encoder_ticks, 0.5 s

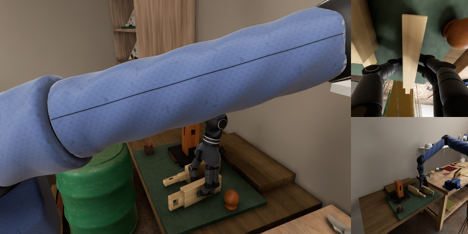R joints 111 39 -126 116 -65 20 -96, 612 -214 48, -26 5 -97, -20 -98 1, 24, tips 0 -23 176, 15 23 178, -15 23 178. Torso joints 718. Base. Camera 104 -658 606, 62 69 -38, 74 -68 -2
3313,2491,616,3366,1307,2278,961,24,0,-23,176,15,23,178,-15,23,178,718,0,0,2048

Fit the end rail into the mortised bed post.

3325,2518,665,3388,1303,2297,1145,9,0,-2,167,15,5,172,-15,5,172,718,0,0,2048
